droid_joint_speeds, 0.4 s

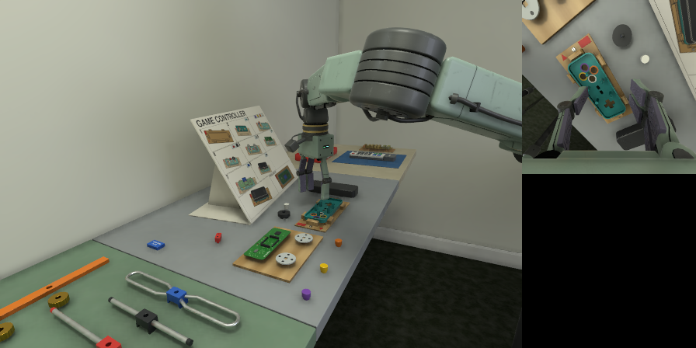R joints -29 108 90 112 73 84 -117, 627 -213 68, 0 0 -100, 58 -81 0, 68. Torso joints 615. Base. Camera 657 561 342, 14 -95 -28, -99 -13 -4

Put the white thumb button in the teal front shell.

[0.08, -0.14, -0.07, -0.16, 0.10, 0.16, 1.75, 0.43, 0.000, 0.000, 0.000, 0.000]
